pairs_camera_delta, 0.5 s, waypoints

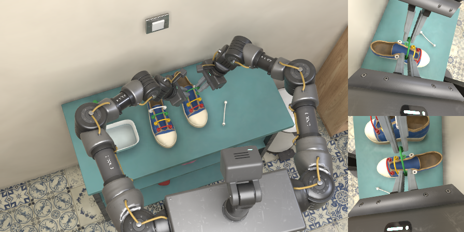R 102 -112 1944, -47 48 74, -48 -85 24, 10. L 43 -90 1915, 49 3 87, 46 84 -29, 10. Base. Camera 2674, 3 -38 -92

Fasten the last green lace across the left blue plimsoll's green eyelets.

R: position x=+6 y=+7 z=+24 rotation rx=+0.2 ry=-8.2 rz=+3.0 grip=-10 | L: position x=-6 y=+18 z=+36 rotation rx=+3.7 ry=+2.4 rz=-1.1 grip=-10 | base forward=+0 left=+0 turn_left=+0.0
